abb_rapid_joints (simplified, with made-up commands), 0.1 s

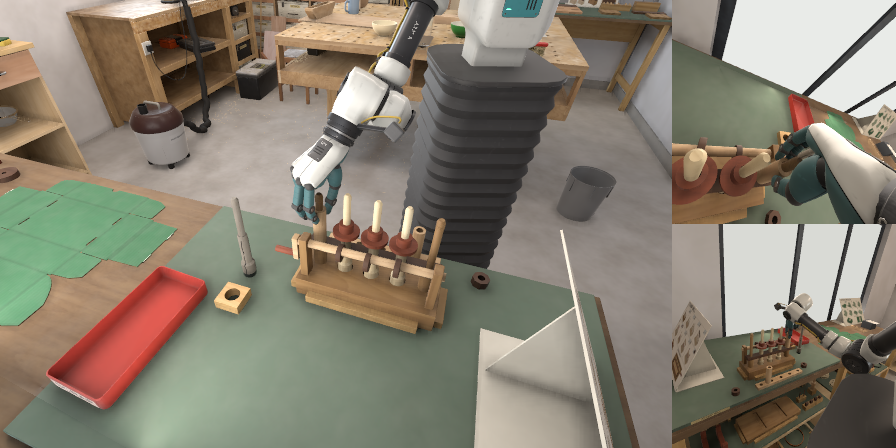R joints 21 26 91 -2 -86 45, 507 -463 189, 1 -1 -100, 65 -76 1, 19, tips 15 29 124, 24 64 125, 6 63 125, -10 42 56, -22 42 51. Torso joints 447. Base. Camera 1037 -431 607, -76 0 -65, -1 100 1
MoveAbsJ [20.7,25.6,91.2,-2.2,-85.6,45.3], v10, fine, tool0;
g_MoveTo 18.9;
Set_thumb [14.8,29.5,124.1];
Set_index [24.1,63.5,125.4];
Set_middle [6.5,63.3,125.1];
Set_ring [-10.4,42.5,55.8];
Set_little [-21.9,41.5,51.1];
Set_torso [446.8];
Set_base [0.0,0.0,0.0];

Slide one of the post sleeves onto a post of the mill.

MoveAbsJ [20.8,25.5,91.1,-2.2,-85.7,45.2], v10, fine, tool0;
g_MoveTo 22.7;
Set_thumb [14.8,26.5,124.1];
Set_index [23.1,66.5,125.4];
Set_middle [6.5,66.3,125.1];
Set_ring [-10.6,42.7,55.4];
Set_little [-21.3,41.1,51.5];
